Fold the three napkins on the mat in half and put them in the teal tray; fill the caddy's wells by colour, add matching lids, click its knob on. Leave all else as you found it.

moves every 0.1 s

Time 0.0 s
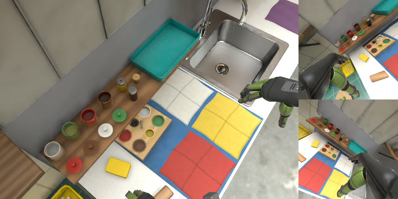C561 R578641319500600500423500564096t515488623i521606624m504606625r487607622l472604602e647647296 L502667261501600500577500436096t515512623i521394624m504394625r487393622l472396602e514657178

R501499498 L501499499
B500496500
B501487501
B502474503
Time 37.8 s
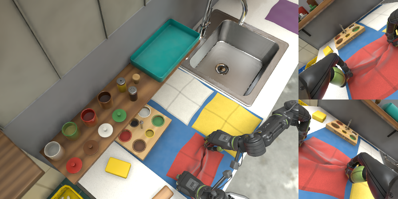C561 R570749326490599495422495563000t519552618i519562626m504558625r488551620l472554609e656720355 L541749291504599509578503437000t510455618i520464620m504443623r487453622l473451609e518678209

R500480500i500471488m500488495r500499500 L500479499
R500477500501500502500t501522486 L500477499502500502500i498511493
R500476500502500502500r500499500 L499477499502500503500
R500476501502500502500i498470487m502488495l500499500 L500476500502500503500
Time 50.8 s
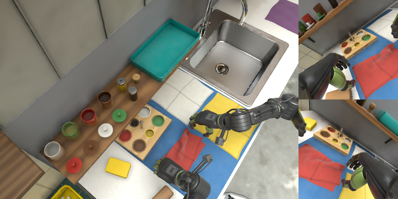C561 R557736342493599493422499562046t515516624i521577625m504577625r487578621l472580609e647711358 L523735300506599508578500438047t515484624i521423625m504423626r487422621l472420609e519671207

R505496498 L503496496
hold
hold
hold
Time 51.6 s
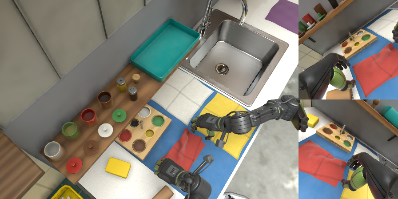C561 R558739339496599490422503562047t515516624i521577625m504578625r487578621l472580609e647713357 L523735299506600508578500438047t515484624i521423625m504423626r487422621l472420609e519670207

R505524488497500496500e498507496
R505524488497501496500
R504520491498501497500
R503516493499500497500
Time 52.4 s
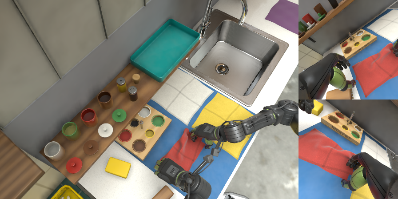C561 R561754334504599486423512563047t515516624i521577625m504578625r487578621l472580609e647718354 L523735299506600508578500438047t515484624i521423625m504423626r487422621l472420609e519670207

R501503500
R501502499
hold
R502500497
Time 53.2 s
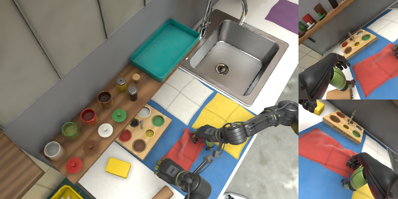C561 R562755332503599486423512562047t515516624i521577625m504578625r487578621l472580609e648719354 L523735299506600508578500438047t515484624i521423625m504423626r487422621l472420609e519670207

R506500492
R506500492
R506500492m500499501
R506500492
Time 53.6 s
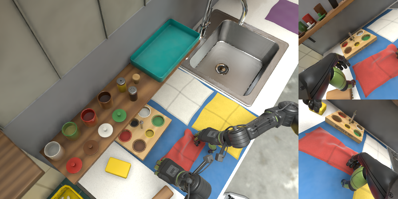C561 R564755329503599486423511563047t515516624i521577625m504578625r487578621l472580609e649720354 L523735299506600508578500438047t515484624i521423625m504423626r487422621l472420609e519670207

R506500492
R506501492
R505501493
R504501494
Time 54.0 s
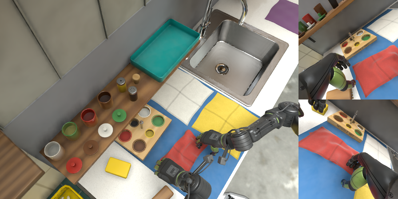C561 R566755326503599486423511563047t515516624i521577625m504578626r487578621l472580609e649721354 L523735299506600508578500438047t515484624i521423625m504423626r487422621l472420609e519670207

R504501495
R503500496m499499500
R502498497
R501496498
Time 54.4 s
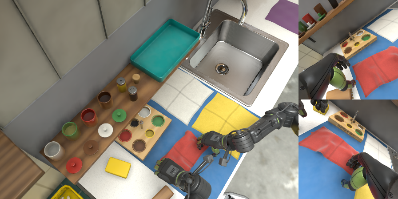C561 R567755325503599485423512562047t515516624i521577625m504577626r487578621l472580609e649721353 L523735299506600508578500438047t515484624i521423625m504423626r487422621l472420609e519670207

R501492499
R500489500
R498488504501500501500m501501500
R496488508502500502500
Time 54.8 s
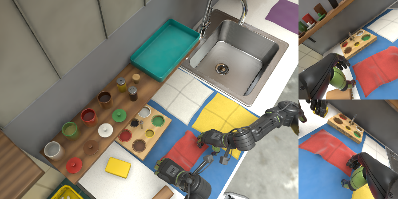C561 R566750326503599486423511563047t515516624i521577625m504577626r487578621l472580609e649720354 L523735299506600508578500438047t515484624i521423625m504423626r487422621l472420609e519670207

R494488514502500503500
R492488518502500504500e503490506
R491488519503500505500 Le501497503
R490488519503499505500
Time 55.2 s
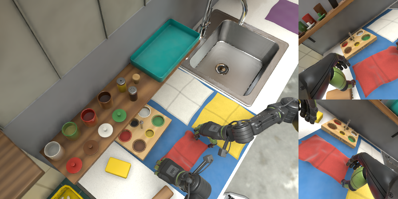C561 R562746334497599490422504563047t515516624i521577625m504578626r487578621l472580609e649716356 L524735299506600508578500438047t515484624i521423625m504423626r487422621l472420609e519670207

R492491515503499503500
R496494510502500502500 L501499499
R498496504
hold
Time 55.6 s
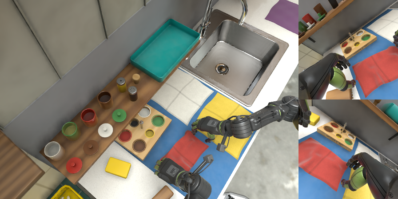C561 R559744338494600492422500562047t515516624i521577625m504578626r487578621l472580609e650714357 L524735299506599508578500438047t515484624i521423625m504423626r487422621l472420609e519669207

hold
hold
R499500500501500501500t500501500i500499500m500499500l501499500 L500501501501500501500t500499500i500501500r500501500l500501500
R496501502501500502500r500499500 L499503503502500502500t500498500m500501500r500502500
R493502504502501503500t501507500i500497500m500498500l500499500 L497506505503500503500t500493499i500503499m500502499
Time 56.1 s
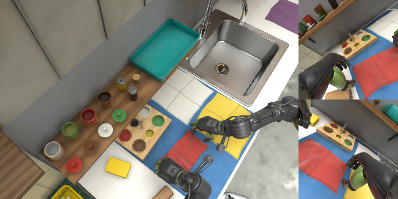C561 R558744339493599493422499562046t515516624i521577625m504577626r487578621l473579609e650715357 L523735300505599509578502438046t515483624i521423625m504423626r487422621l472421609e519670208

R490502505503501504500t500503500i500498500m500498500r500498500l500498500 L495510508503500504500t500499500i500501500m500501500r500502500l500502500
R487503506504501505500t500508499i500495499m500497499 L494513510504501505500t500494499i500504499m500502499
R485503507505501505500t500499500i501500500m500499500r500498500l500498500 L494514512505501506500t500501500i500499500m500499500r500502500l500502500
R485504507505501505500t500499500i500500501m500499500 L494515512505501506500t500494499i500502500m500502500
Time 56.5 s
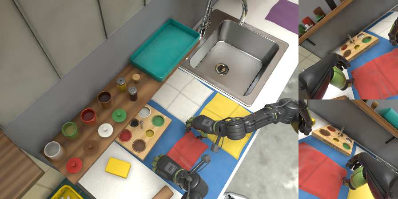C561 R551746342485599500423489563038t515521624i521574625m504575625r487575621l472577609e648717355 L520742306497599516577512437039t515479624i521426625m504424625r487425621l472423609e519675211

R486505507504500506500i500501500r500498500l500498500 L493515512505501506500t500501501r500502500l501502500
R487505506504500505500t500504500i499497500m500499500l500499500 L494515511505500505500t500494499i499503500
R489505506504501504500t500499501i500499500r500498500l500498500 L495514509504500505500t500502500i500501500m500502500r500502500l500502500e501512509
R492505504503501504500t500507499i500495499m500498499l500499500 L497512506503500504500t500495499i500502500
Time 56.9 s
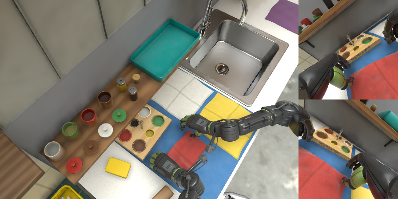C561 R545749346479598506425480563037t515521624i521572625m504574625r487573621l472575609e646719354 L517749311489597521575522438034t515476624i521428625m504427625r487427621l472425609e519681214

R495506502t500499500i501500500m500498500 L499510504502500502500t499503501i500500501
R498507500i500501500 L500508501
R500507500 L500507499501500501500i500499500
R501508499 L500507499
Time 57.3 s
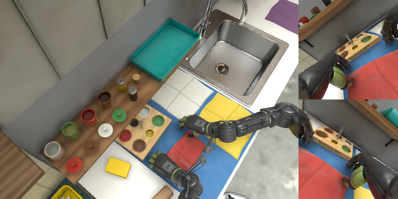C561 R544752346477597506425479563036t515521624i521572625m504572625r487573621l472575609e646721353 L516753312488597523575524438036t515478624i521428626m504427625r487427621l472425609e519685215

R501509499 L500506499
R500507499 L501504499
R500505499 L501502499
R501502499
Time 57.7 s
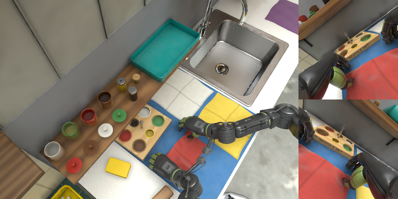C561 R544755346477597506425478563036t515521624i521572625m504572625r487573621l472575609e647722352 L516755312488597523575524438036t515478624i521428625m504427625r487427621l472425609e520686216

R502502498 L502500498t501501500
R503501498 L503500497
R504501497 L504500497
R505501496t500498501 L505500496
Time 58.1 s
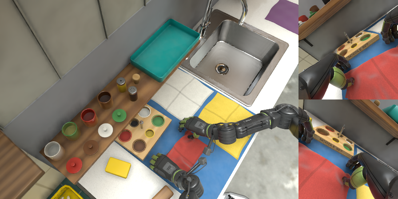C561 R545755346477597506425478563033t515524624i521572625m504572625r487573621l472575609e647722352 L517755311488597523575524438035t515477624i521428625m504427625r487427621l472425609e519687215

R507501495t500496501 L506500494t500503500
R507501494 L507499494
R507501494t499494501 L508499494t500504500e500499500
R508501494500500500500e504499502 L508500494e500497499
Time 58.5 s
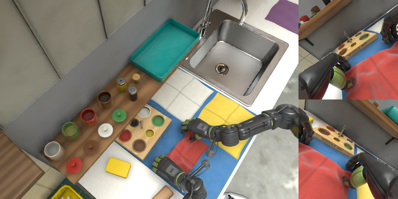C561 R547755343477597506425478563033t515524624i521572625m504572625r487573621l472575609e649723352 L520755308488597523575524438036t515478624i521428625m504427625r487427621l472425609e519687214

R508501494t499493501 L507500494t500503501
R508501494 L507499494
R507502494t499493501 L507500493
R507502494t499492501 L507500494
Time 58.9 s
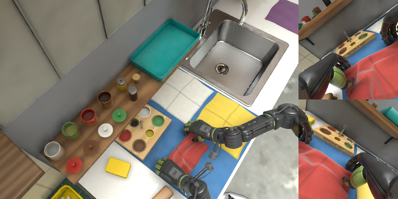C561 R550755341477597506425478563034t515524624i521572625m504572625r487573621l472575609e650723352 L523755306488597523575524438035t516478624i521428625m504427625r487427621l472425609e519686213

R507502494 L507500494
R506502495t499492501 L505500495t499504500
R506502496t499492501 L505500496
R505502497t499491501 L504500497
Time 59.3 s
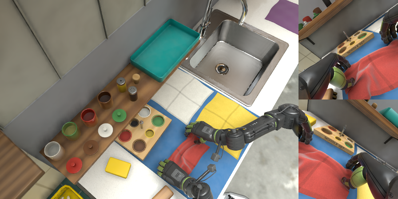C561 R552755340477597506425478563035t515522625i521572625m504572625r487573621l472575609e651723352 L525755304488597523575524438036t515478624i521428625m504427625r487427621l472425609e519687212

Lt499504501
L501500499t499504501
Rt499492500
hold
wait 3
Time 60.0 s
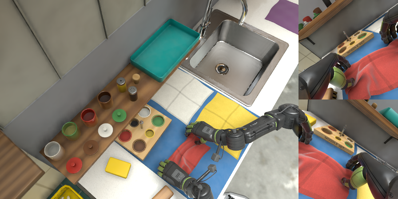C561 R552755340477597506425478563037t515521624i521572625m504572625r487573621l472575609e651723352 L525755304488597523575524438036t515478625i521428625m504427625r487427621l472425609e519687212

R502503499499500498500 L501501499498500498500
R502503499497500496500 L500502500496500496500
R501504500496500495500t498493501 L500502501495500494500
R500504500495500494500 L500502501495500493500
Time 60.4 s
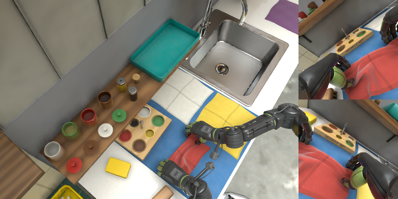C561 R552755340482598502424485564037t515521624i521572625m504572625r487573621l472575609e650723353 L525755304495598517576515437036t514478625i521428625m504427625r487427621l472425609e519685213

R500505500495500493500 L499503500494501493500
R501505500495500493500 L499503500494501493500e500491506
R501505500495500494500 L499503500495500494500t500505500
R502504499496500495500 L500502500496500495500
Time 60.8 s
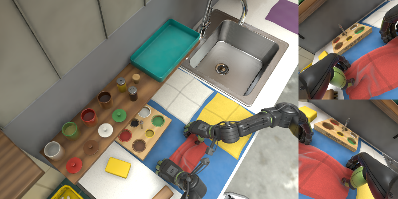C561 R551756340490599495424496564036t515521624i521572625m504572625r487573621l472575609e647721353 L525756304504599510577504436036t515478625i521428625m504427625r487427621l472425609e519682214

R502504499 L501502500497500497500
Rt498494500
Lt500495500i500502500r500505500l500505500
Rt499502500i500496500m499495500r500495500l500496500 Lt501487498i500505499m500502500
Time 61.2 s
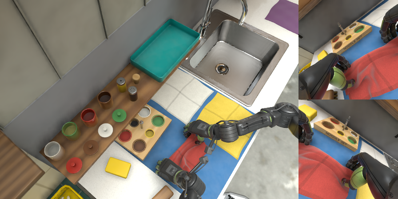C561 R552756340492599493424499565038t515519624i521572625m504572625r487573621l472575609e646721353 L525756304506599508577500436037t515480625i521429625m504428625r487430622l472428609e519681215

Rt500504500 Lt502480496i500508498m500504499
Rt500505500i500496500m500495500r500495500l500495500 L501501499t502480495i500509498m500506499r500502500l500502500
R502503499t500505500i500496500m500495500r500495500l500495500 Li500508498m500506499r500503500l500503500
Rt500505500i500496500m500495500r500495500l500495500 Lt500493498i500506499m500505500r500504500l500504500
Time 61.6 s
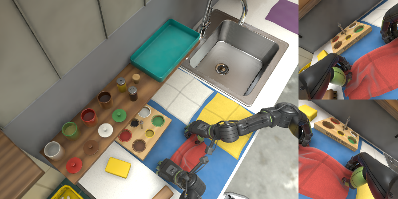C561 R552756340492599493424499564031t515521625i521568625m504568625r487566621l472569609e646721353 L525757304506600508577500436009t517459620i521437623m504433624r487433621l472431609e519682215

Rt500506500i500495500m500495500r500495500l500494500 Lt498509504i500498502m500501501r500504500l501505500
Rt500506500i500495500m500494500r500495500l500494500 Lt498510505i500497503m500502502r500505500l501506500
Rt500507500i500495500m500494500r500495500l500494500 Lt499507504i500499502r500505500l500506500
Rt500507500i500495500m500494500r500495500l500494500 Lt500500501i500503500m500503501r500505500l500506500
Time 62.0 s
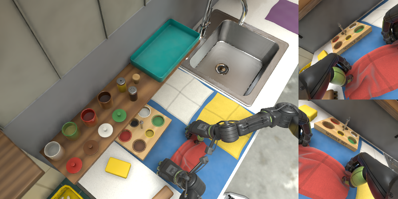C561 R552756340492599493423498564020t515526625i521561625m504562626r487559621l472561609e646721353 L525756304506600508577500436016t515467624i521437625m504435625r487440622l472439610e519681215

Rt500508499i500495500m500494499r500495500l501494500 Lt500496500i500505500m500505500r500505500l500506500
Rt500508499i500495500m500493499r500495500l501494500 Lt500495500i500505500r500505500l500506500
Rt500504499i500494500m500494500r500495500l500494500 Li500505500m500505500r500505500l500506500
Ri500494500m500495500r500495500l500494500 Lt500496500i500506500m500505500r500505500l500506500
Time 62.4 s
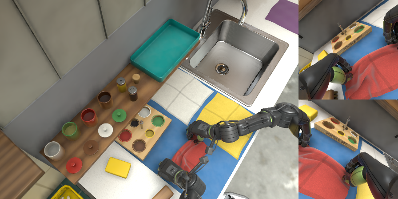C561 R552756340492599493423499564012t515528625i521555626m504555626r487553622l472553610e646721353 L525756304506599508577500436007t515463624i521442626m504440625r487446622l472447610e519681215

Ri500493499m500495500r500495500l500495500 Lt500496500i500506500m500505500r500505500l500505500
Ri500493499m500494500r500495500 Lt500495500i500506500m500505500r500506500
Ri500494499m500494500 Lt500494500i500507499m500505500
Rt500505499i500498499m500499499 Lt500493499i500507498m500505500
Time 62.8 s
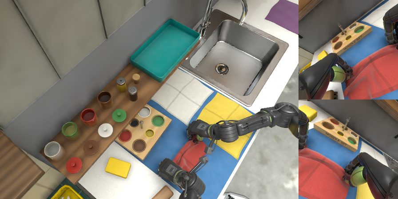C561 R551756340492599493423498564007t515528625i521550625m503551626r487547622l472549610e646721353 L525756305506599508577500436000t515460626i521449626m504444626r487452622l472451610e519681215

Rt501513497i499495498m501497498 Lt500492499m500500499
Rt502521494i499492496m501495497 Lt500490496i499505498m500503498
Rt502525492i499490496m501493497 Lt501483493i499509497m500506498
Lt502476490i498513494m500509497
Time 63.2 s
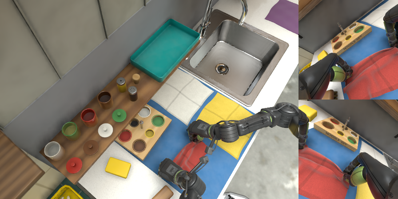C561 R552756340492599493424498564001t515533624i521546624m504551625r487547622l472549610e646721353 L525756305506600508577500436000t514456624i522450626m504444626r487453622l472451610e519681215

hold
Rt502522493i498491496m500493497
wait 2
Rt503523492i499490495
hold
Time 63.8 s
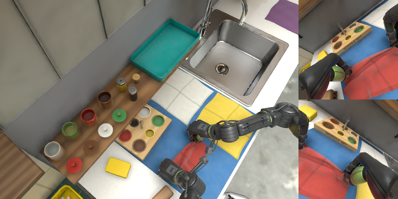C561 R552756340492599493423498564000t514534624i521547624m504550626r487547622l472549610e646721353 L525756304506599508577500436000t510454624i518450625m504447625r487453622l472451610e519681215

Rm501492497 Li501513495
L500501499498500498500t506487495i502509496m501503498r500497500l500498500
L499501499496500496500t505500499i501502499m500499500r500493500l500494500
L499500500495500493500t504511500i501490500m500494500r500487501l500489500
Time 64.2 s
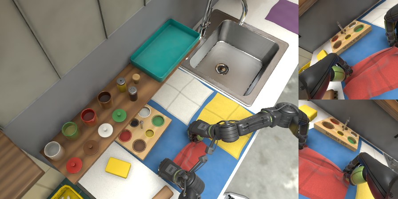C561 R552756340492599493424498564000t515535624i522548625m505550626r487547622l472549610e646721353 L525756304508599506577497436000t512455624i521450625m504446625r487451622l472450610e519681216

L499499500494500492500t503509500i500490501m500496500r500492500l500492500
L498499500494500493500t503511501i500484501m500491501r500491500l500491500
L499499501495500495500i500488500m500492501l500494500
L499499501t500507501i500486500m500489501r500494500l500493500
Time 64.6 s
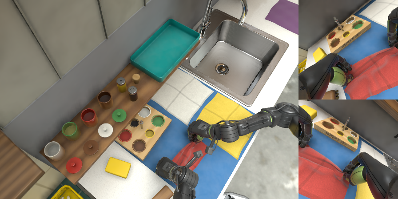C561 R552756340492599493424498564000t515534624i522548625m505549626r487547622l472549610e646721353 L525756304519598497575483437013t515467624i521439624m504439625r487438622l472437610e520680218

L499499500t500504500i500488500m500491501
Lm500492501
Lt500504500i500493500m500492501r500497500l501496500
Lt500503500
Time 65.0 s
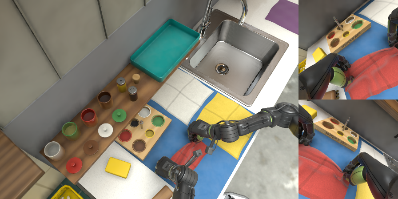C561 R552756340492599493424498564000t515534624i522548625m505549626r487547622l472549610e646721353 L525756304520598496575483437026t515472624i521429624m504432624r487434622l472432610e520679218

L499499500t500505500i500495501m500491502r500495500l500495500
hold
L499499500t500505500i500495501m500491502r500495500l500496500
L499500500i500497500
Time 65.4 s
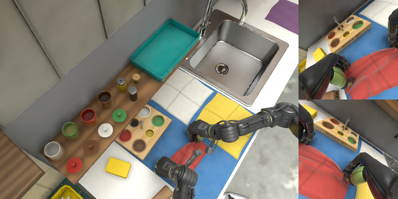C561 R552756340492599493424498564000t515534624i522548625m505549626r487547622l472549610e646721353 L525755304519598496575483437036t515477624i521425625m504427625r487429622l472427610e520679218

Li500498500
Li500500501
Lt500494499m500498500r500502500l500502500
L500500500502500501500t501488498i500504500m500502500
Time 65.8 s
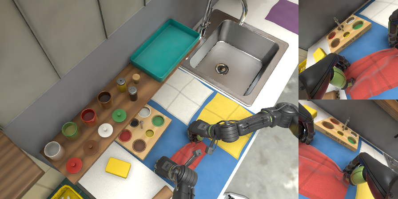C561 R552756340492599493424498564000t515534624i522548625m505549626r487547622l472549610e646721353 L524755305519598497576483437036t515475624i521424626m504426625r487428622l473426610e520679218

L500501499504500503500t501482496i500508498m500504499
L501501499506500507500t501488497m500504499r500502500l500502500
L502500498507500509500t500496499i500503499m500503500r500503500l500503500e499501496
L502500498508500510500t499516503i500497501m500498501r500498500l500497500
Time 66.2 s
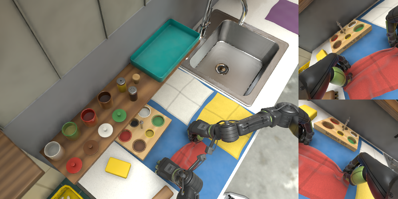C561 R552756340492599493424498564000t515535624i522548625m505549626r487547622l472549610e646721353 L524756305508599506577497436017t516463621i521431624m504431624r487431622l472429610e519680216

L502500499508500510500
L502501498507500507500i500498501
L501500499505500505500
L501500499t500504500
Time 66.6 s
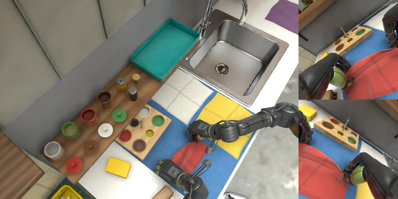C561 R552756340492599493424498564000t515535624i522548625m505549626r487547622l472549610e646721353 L525756305499599515576510436033t515476624i521428625m504428625r487427622l472425610e519683214

Lt499504501
Lt499505501
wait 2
L501502499t500505501
L501502499499500499500t500498501i500505500m500504500r500506500l500504500
Lt500497500
